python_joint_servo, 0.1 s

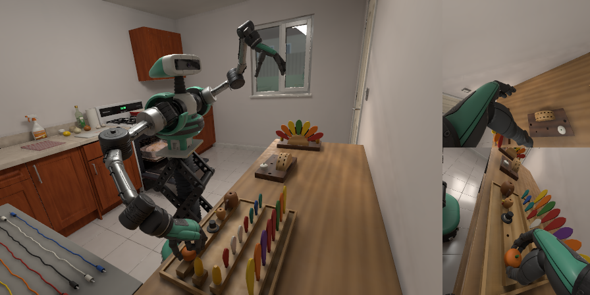R joints 124 105 -133 61 128 -75 -95, 277 -653 932, 1 0 -100, 71 70 1, 34, tips 16 21 124, 24 70 126, 6 69 125, -10 40 61, -21 40 55. L joints 114 3 -57 67 61 -112 54, 491 -40 1393, 0 0 -100, -100 0 0, 96, tips 15 12 123, 21 -106 124, 4 -106 125, -13 -107 122, -28 -104 102. Torso joints 332. Base. Camera 512 -1071 1402, -25 91 -33, 97 23 -8
right.servo_j([2.168, 1.829, -2.322, 1.071, 2.228, -1.315, -1.663])
right.gripper.move(0.034)
right.move_thumb(0.016, 0.021, 0.124)
right.move_index(0.024, 0.070, 0.126)
right.move_middle(0.006, 0.069, 0.125)
right.move_ring(-0.010, 0.040, 0.061)
right.move_little(-0.021, 0.040, 0.055)
left.servo_j([1.997, 0.045, -0.986, 1.162, 1.069, -1.954, 0.939])
left.gripper.move(0.096)
left.move_thumb(0.015, 0.012, 0.123)
left.move_index(0.021, -0.106, 0.124)
left.move_middle(0.004, -0.106, 0.125)
left.move_ring(-0.013, -0.107, 0.122)
left.move_little(-0.028, -0.104, 0.102)
torso.move(0.332)
base.move(0.000, 0.000, 0.000)

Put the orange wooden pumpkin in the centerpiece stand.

right.servo_j([2.135, 1.864, -2.206, 1.140, 2.159, -1.350, -1.592])
right.gripper.move(0.019)
right.move_thumb(0.017, 0.037, 0.120)
right.move_index(0.023, 0.060, 0.123)
right.move_middle(0.006, 0.060, 0.122)
right.move_ring(-0.010, 0.041, 0.058)
right.move_little(-0.021, 0.040, 0.054)
left.servo_j([1.996, 0.046, -0.986, 1.165, 1.070, -1.956, 0.941])
